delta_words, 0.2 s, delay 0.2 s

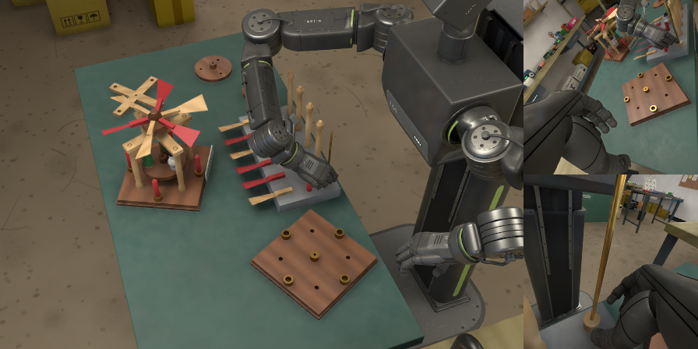R 136 1162 1005, 27 88 38, 82 0 -57, 22, tips 12 16 104, 13 63 105, 5 37 62, -8 34 56, -18 33 50. L 278 970 621, 0 100 0, 90 0 -43, 36, tips 12 -15 104, 18 -63 105, 3 -64 105, -10 -64 102, -23 -66 92. Base. Camera 1233, -1 75 66, 100 1 0

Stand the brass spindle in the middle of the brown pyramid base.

R right 1 down 2 ccw 1 open 1t500499500i500501500m500500499r500500500l501501500 L right 0 open 1t500500500i500500500m500500500r500499500 B500500500
